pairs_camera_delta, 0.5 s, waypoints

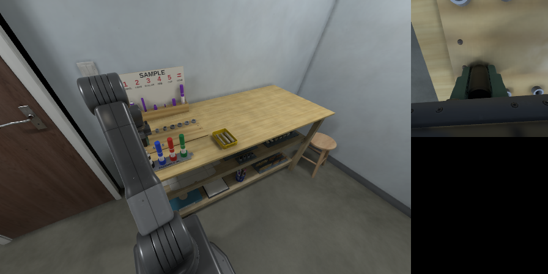R -371 43 915, 0 75 66, 90 -29 33, 26. Base. Camera 1471, 0 -76 -65

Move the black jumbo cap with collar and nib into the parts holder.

position x=+0 y=+3 z=+2 rotation rx=+0.1 ry=+0.0 rz=+0.0 grip=+15 | base forward=+0 left=+0 turn_left=+0.0
